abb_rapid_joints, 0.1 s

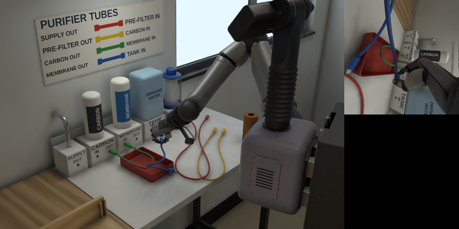R joints 149 32 22 131 -129 -45 66, 481 -161 106, 25 -50 -83, 87 50 -4, 3, tips 14 29 104, 15 49 105, 5 38 53, -9 37 46. Torso joints 744. Base. Camera -151 869 767, 45 -79 -42, -87 -49 -1
MoveAbsJ [148.7,31.6,22.3,131.0,-129.2,-45.1,66.3], vmax, fine, tool0;
g_MoveTo 2.6;
Set_thumb [14.1,28.6,104.0];
Set_index [14.6,49.5,105.1];
Set_middle [5.5,38.1,52.9];
Set_ring [-8.7,36.5,46.4];
Set_torso [744.0];
Set_base [0.0,0.0,0.0];

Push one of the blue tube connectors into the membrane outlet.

MoveAbsJ [149.0,41.1,13.9,126.1,-141.7,-25.5,53.6], vmax, fine, tool0;
g_MoveTo 0.0;
Set_thumb [16.7,51.7,93.9];
Set_index [17.1,27.1,94.6];
Set_middle [5.5,38.2,53.0];
Set_ring [-8.6,36.1,46.8];
Set_base [0.2,0.0,0.0];
